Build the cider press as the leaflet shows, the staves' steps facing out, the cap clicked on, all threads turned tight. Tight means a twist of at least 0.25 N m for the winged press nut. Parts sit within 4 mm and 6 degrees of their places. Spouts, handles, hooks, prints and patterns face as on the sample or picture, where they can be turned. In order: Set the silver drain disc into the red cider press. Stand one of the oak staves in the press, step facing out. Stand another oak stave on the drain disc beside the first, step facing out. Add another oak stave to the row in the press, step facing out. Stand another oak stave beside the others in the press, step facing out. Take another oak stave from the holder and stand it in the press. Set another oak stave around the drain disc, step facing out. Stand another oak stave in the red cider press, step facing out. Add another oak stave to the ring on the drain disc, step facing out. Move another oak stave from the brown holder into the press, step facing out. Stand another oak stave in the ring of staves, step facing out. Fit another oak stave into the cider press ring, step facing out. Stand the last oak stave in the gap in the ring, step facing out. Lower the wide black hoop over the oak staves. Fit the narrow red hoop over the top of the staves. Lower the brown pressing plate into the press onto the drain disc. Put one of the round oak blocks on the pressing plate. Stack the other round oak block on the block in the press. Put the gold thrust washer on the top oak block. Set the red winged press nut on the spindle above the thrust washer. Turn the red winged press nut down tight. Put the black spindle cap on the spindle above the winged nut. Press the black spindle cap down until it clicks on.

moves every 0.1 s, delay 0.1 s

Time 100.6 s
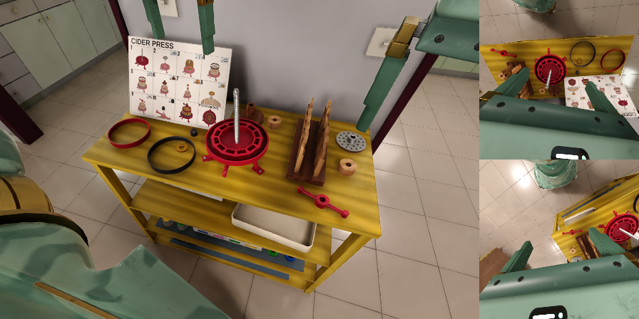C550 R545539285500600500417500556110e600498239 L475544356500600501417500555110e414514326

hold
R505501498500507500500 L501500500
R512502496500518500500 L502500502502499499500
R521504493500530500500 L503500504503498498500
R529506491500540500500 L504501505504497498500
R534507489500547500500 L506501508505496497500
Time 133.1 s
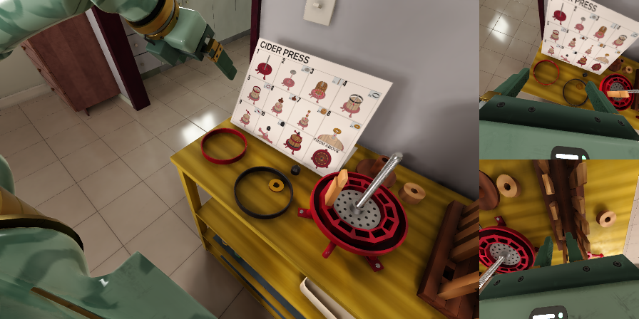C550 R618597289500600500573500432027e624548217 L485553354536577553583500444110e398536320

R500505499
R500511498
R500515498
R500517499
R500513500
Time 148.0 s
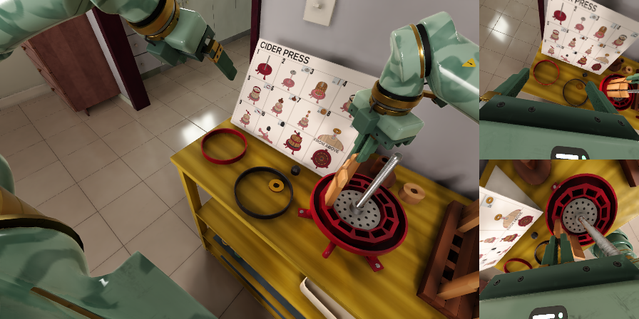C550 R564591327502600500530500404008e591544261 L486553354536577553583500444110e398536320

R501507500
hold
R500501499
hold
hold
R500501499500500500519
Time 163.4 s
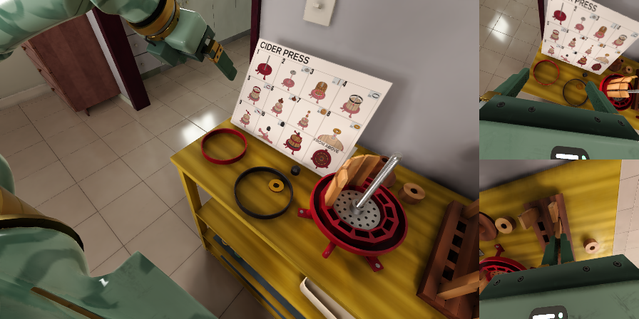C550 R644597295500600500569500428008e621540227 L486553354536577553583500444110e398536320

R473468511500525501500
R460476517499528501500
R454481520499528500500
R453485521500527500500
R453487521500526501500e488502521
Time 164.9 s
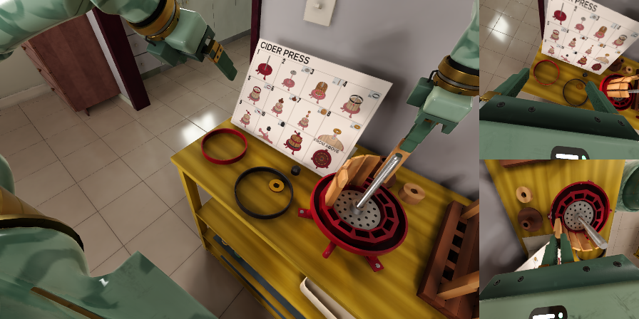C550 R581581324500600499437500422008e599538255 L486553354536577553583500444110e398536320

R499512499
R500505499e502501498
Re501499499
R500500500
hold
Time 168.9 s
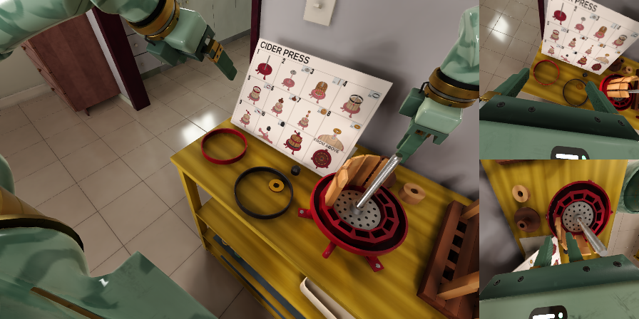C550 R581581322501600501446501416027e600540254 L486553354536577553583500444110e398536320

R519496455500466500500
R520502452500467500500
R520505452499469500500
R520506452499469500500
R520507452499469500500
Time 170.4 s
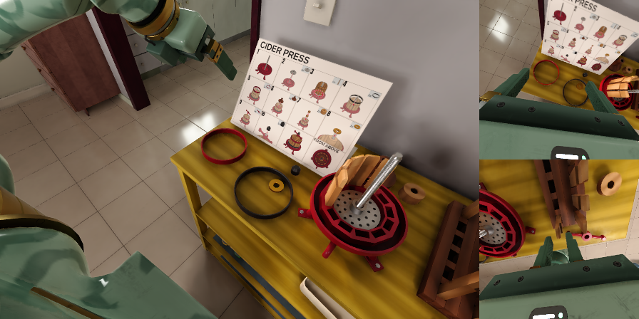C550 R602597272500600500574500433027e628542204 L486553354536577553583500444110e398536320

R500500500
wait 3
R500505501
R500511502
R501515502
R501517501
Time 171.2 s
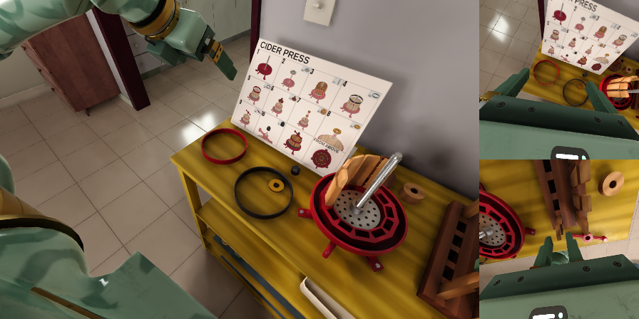C550 R602599272500600500574500433027e627543205 L486553354536577553583500444110e398536320

R500514500
R499509499
hold
hold
hold
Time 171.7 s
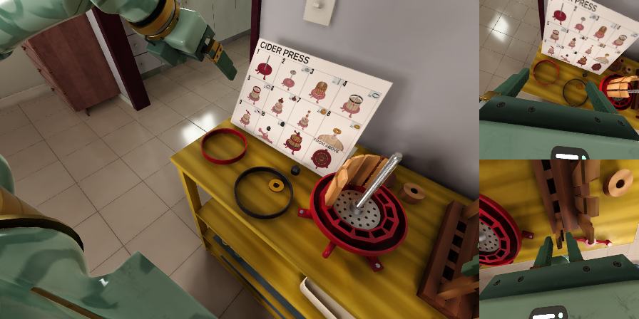C550 R602606273500600500574500432027e627546205 L486553354536577553583500444110e398536320

R500500500500501500474
hold
R500499500500500500500
R500499500
R500496500
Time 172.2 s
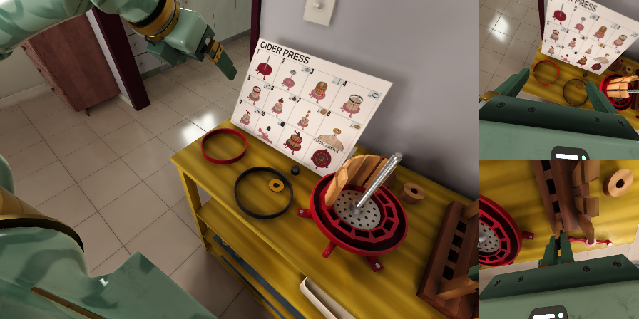C550 R602606273500600500573500432008e627546205 L486553354536577553583500444110e398536320

R500489499
R499477500500497500500
R499465501500491500500
R496461511500484500500
R491465527500478500500
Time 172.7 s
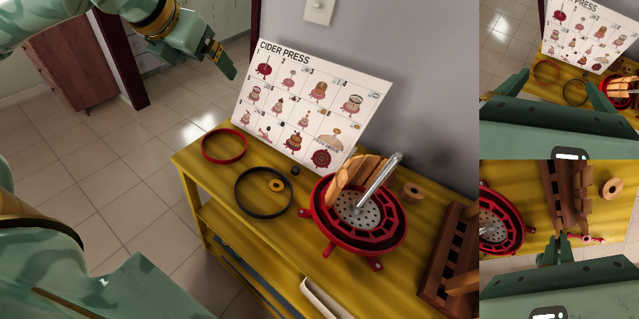C549 R602594274500600500579500439008e627541206 L486553354536577553583500444110e398536320

R487472540500475500500
R485477546500476500500
R485480547501476500500
R485482548501476500500
R484484549501476500500
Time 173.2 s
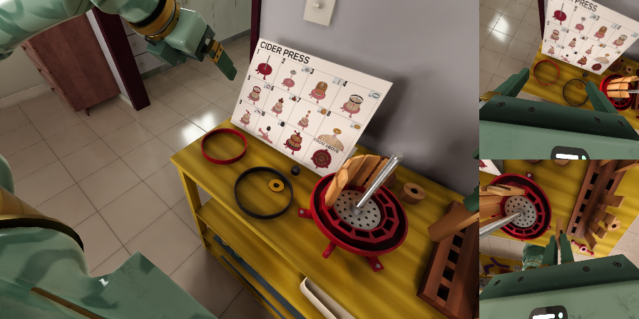C550 R595581296500600499598500479008e621531226 L486553354536577553583500444110e398536320

R484487550502475500500
R486498543502474500500
R490513530502476500500
R495522516501482499500
R499520505501490500500
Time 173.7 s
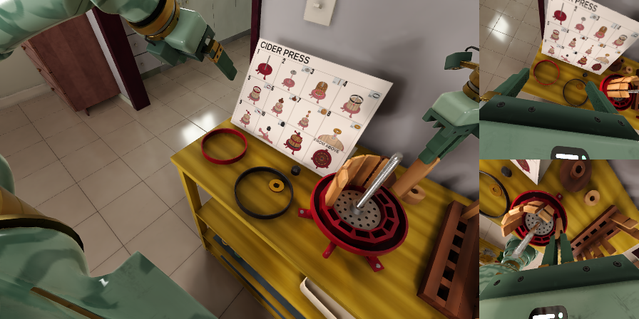C550 R588580317500600500597500524008e607527246 L486553354536577553583500444110e398536320

R500513500501496500500
R501507499
hold
hold
hold
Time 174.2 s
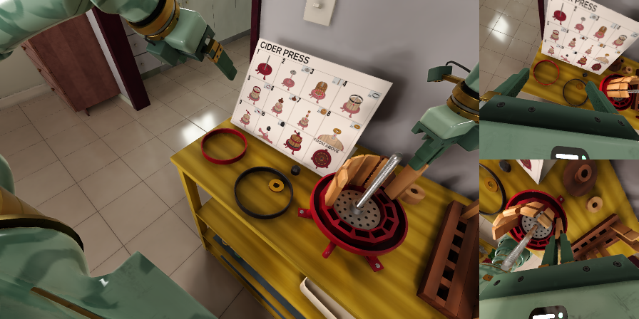C550 R588585318500600500596500530008e606530247 L486553354536577553583500444110e398536320

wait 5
R493502499499500499500
R487504498
R489504498
R496504499
R500505498
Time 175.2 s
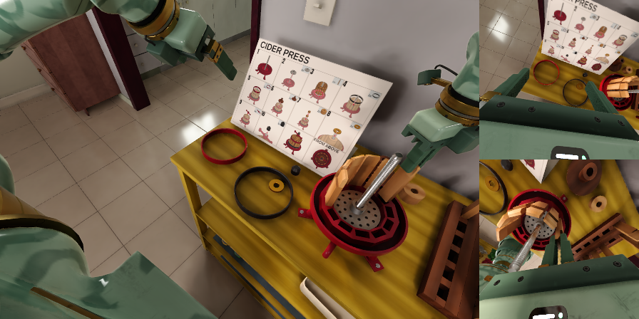C550 R584587317501600499596499530008e605531248 L486553354536577553583500444110e398536320

R501507498
R500509499
R499510500
R500509500
R500507500
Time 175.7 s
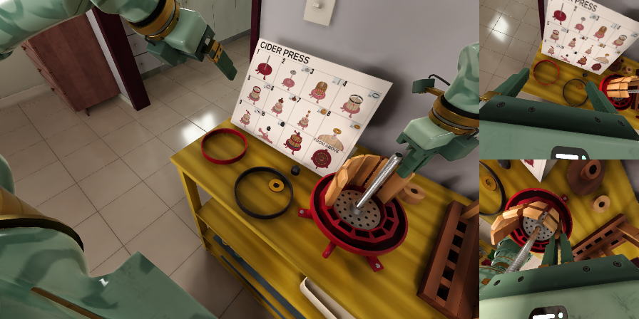C550 R584592317501600499595499530008e606534249 L486553354536577553583500444110e398536320

R500504500
hold
hold
R500500499500500500519
hold
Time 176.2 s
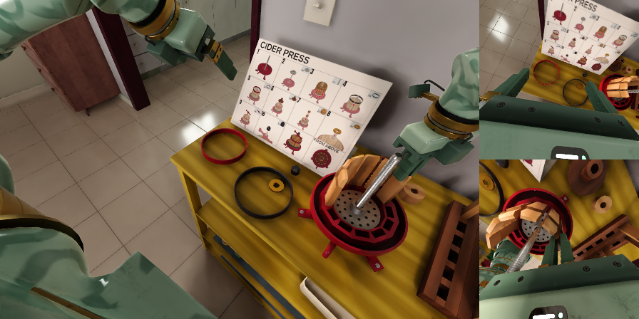C550 R584593317501600499596499530008e606535249 L486553354536577553583500444110e398536320

hold
hold
hold
hold
hold
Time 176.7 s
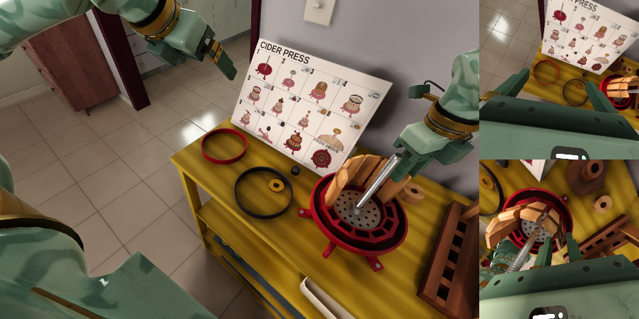C550 R584593317501600499595499530027e606535249 L486553354536577553583500444110e398536320

hold
hold
R500492500
R500483499
R501471498500505500500
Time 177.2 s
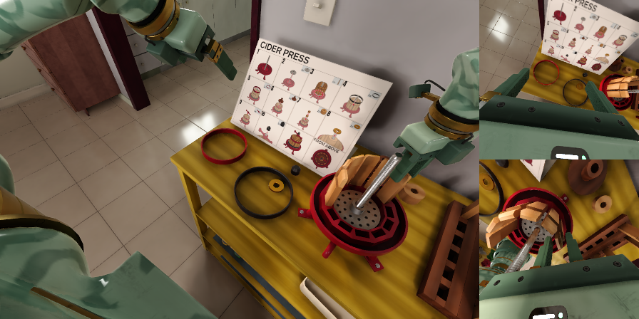C550 R584592317501600499596499530027e606534249 L486553354536577553583500444110e398536320

R504465494500512500500
R515473481500518500500
R526487467500522500500
R532497459500523500500
R533502458500522500500
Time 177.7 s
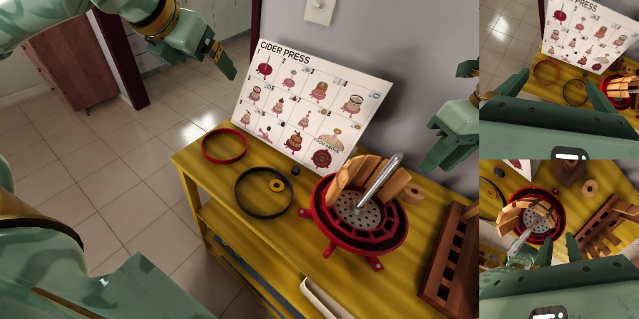C550 R590580309501600500600499506027e612527240 L486553354536577553583500444110e398536320

R532505458500520500500
R532506458499520500500
R533507458499520501500
R533508458499520501500
R532511459500521500500
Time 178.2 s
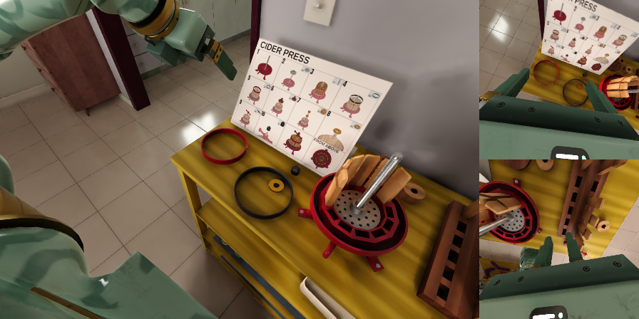C550 R608582287500600500595500468027e624530217 L486553354536577553583500444110e398536320

R530515462500522500500
R522522473499520500500
R512528485499517500500
R505525494500511500500
R501517498500505500500
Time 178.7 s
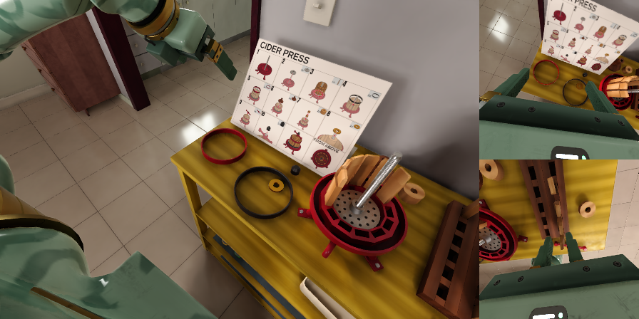C549 R621592271500600500576500435027e628537199 L485553354536577553583500444110e398536320

R499508499
R499503500
hold
R500500500
hold
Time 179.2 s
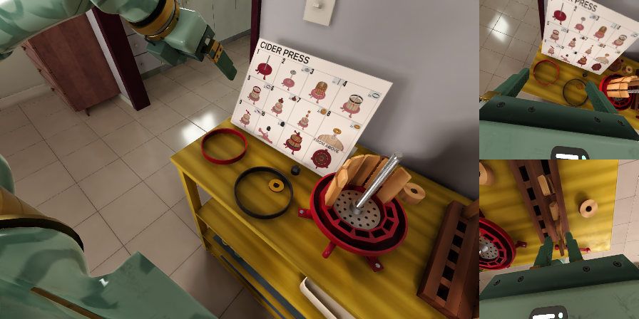C550 R621597270500600500573500432027e628539199 L486553354536577553583500444110e398536320

hold
R500505499
R499511499
R499516499
R499517499
R500514499
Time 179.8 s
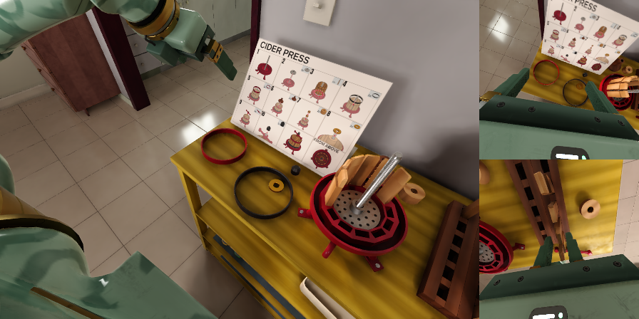C550 R621602270500600500573500432027e628541199 L486553354536577553583500444110e398536320

R500509500
hold
hold
hold
R500500499500500500474
hold
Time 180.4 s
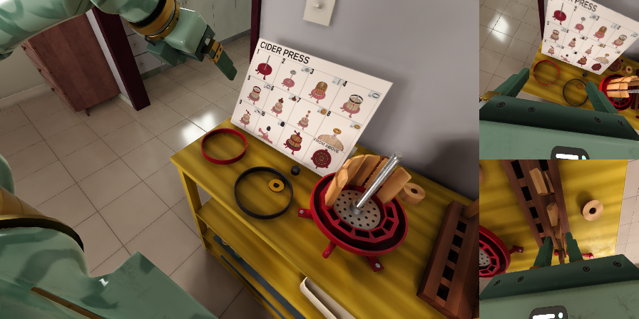C550 R621606270500600500573500432027e628543199 L486553354536577553583500444110e398536320

hold
hold
R499496500
R499489500
R499478500500498500500
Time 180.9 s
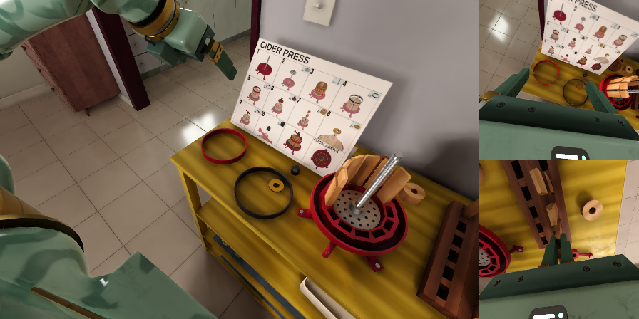C550 R621605270500600500573500432008e628543199 L485553354536577553583500444110e398536320

R499466500500494500500
R491463504500489500500
R475469512500485500500
R462476518500483500500
R457482521500483500500
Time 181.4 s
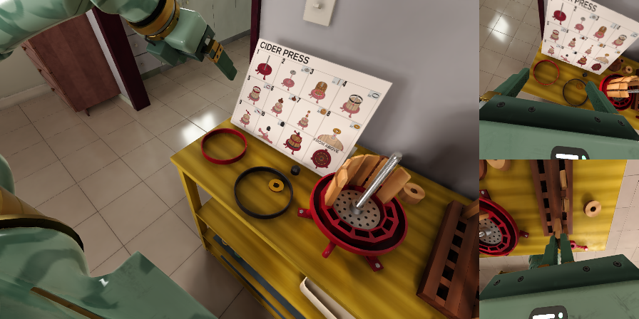C549 R614589274500600500584500446008e628536202 L486553354536577553583500444110e398536320

R455487522500484500500
R454489522500485500500
R455489523500485500500
R455489523500484501500
R454489522500484501500
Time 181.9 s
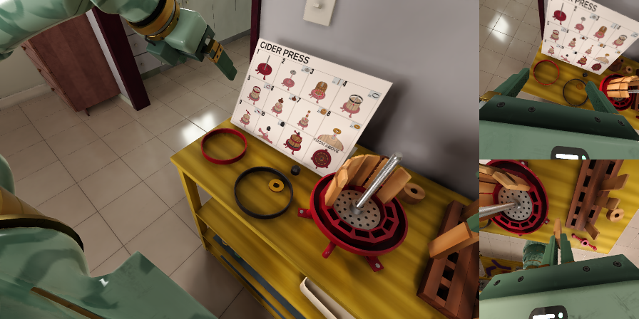C550 R590582286501600500596499473008e623531220 L486553354536577553583500444110e398536320

R454489522501485500500
R455489522501485500500
R455490523500484501500
R455492523500484501500
R454494523501483500500
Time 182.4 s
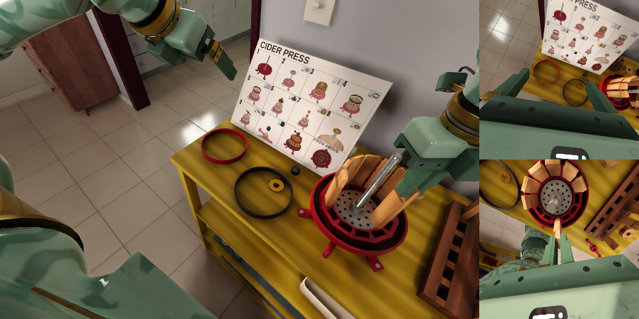C550 R565577299500600499600500503008e611527240 L486553354536577553583500444110e398536320

R461503519501483500500
R474517512501484501500
R487524506501488501500
R496520502
R499512500500498500500e501512501
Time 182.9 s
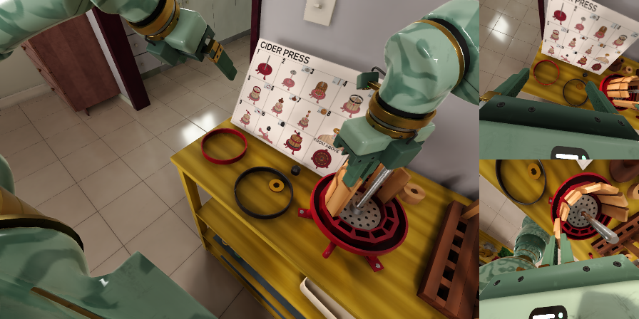C550 R551583306500600500596500529008e600528253 L486553354536577553583500444110e398536320

R500506499
hold
hold
hold
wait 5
R506502504
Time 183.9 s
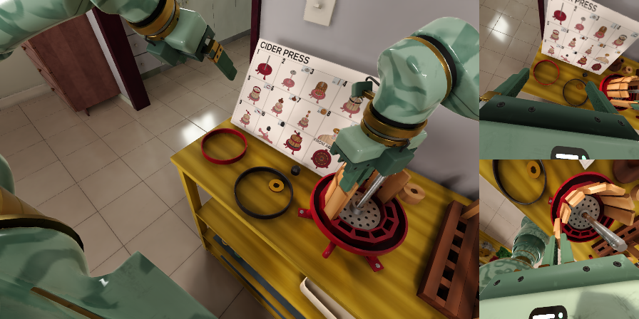C550 R551586306500600500595500530008e600531253 L486553354536577553583500444110e398536320

R511504507500499499500
R508504505
R503503501
R500505498
R500507498
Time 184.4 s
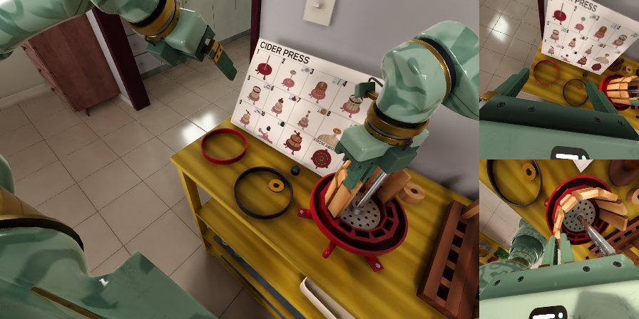C550 R554587308501600500595499531008e600532253 L486553354536577553583500444110e398536320

R500509499
R500510500
R500509500
R500507500
R500504500
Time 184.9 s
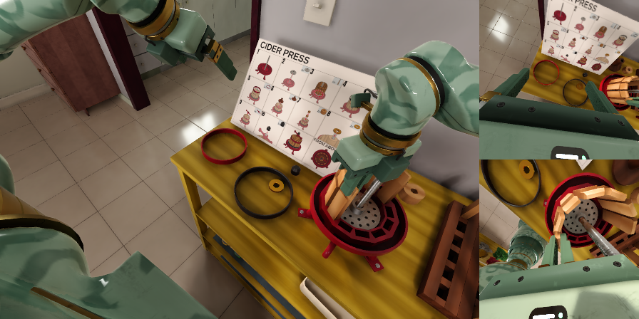C550 R554592308501600500595499531008e600535253 L486553354536577553583500444110e398536320

hold
hold
R500500500500500500519
hold
hold
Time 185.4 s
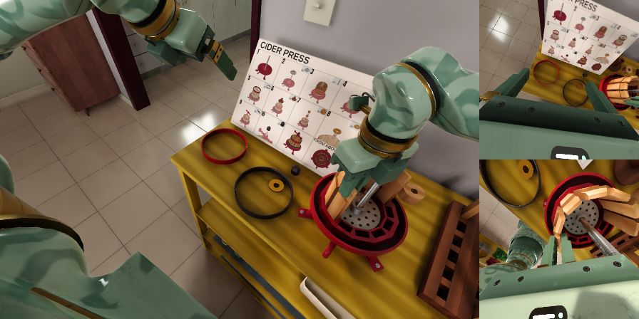C550 R554593308501600500595499531025e600535254 L486553354536577553583500444110e398536320

hold
hold
hold
hold
hold
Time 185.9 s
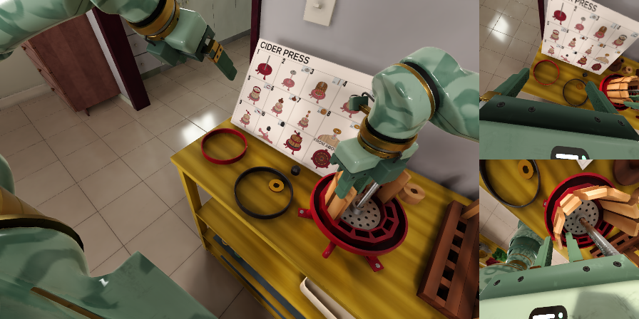C550 R554593308501600500595499531027e600535254 L486553354536577553583500444110e398536320

hold
hold
R500492499
R500483499500501501500
R502471498500505501500
R506464494500509500500
